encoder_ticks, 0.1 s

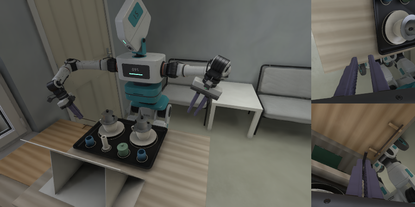R joints 99 70 -106 97 -65 81 -90, 410 -321 822, -14 35 -92, -92 -39 -1, 5. L joints 120 77 -97 86 -64 109 17, 401 427 1004, 0 -34 -94, 0 -94 34, 24. Torso joints 263. Base. Camera 1076 479 1438, -81 -30 -50, -33 94 -3
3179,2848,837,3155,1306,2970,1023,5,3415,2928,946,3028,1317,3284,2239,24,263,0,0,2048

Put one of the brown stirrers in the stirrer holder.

3233,2768,866,3166,1256,3040,1042,0,3415,2929,946,3028,1318,3284,2239,24,263,0,0,2048
